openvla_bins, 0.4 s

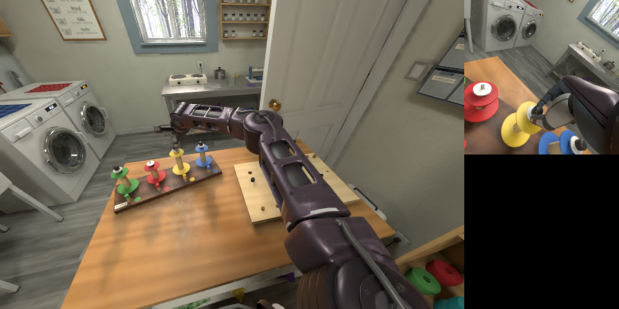R -237 -33 645, -16 81 56, -47 -56 68, 7, tips 12 25 105, 13 53 106, 6 37 53, -8 34 48, -18 34 43. Base. Head -32 39. Camera 549, 0 -77 -64

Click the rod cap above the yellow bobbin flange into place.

128 128 128 128 128 128 41 128 125 128 128 131 128 128 128 130 128 128 130 128 128 129 128 128 128 128 128
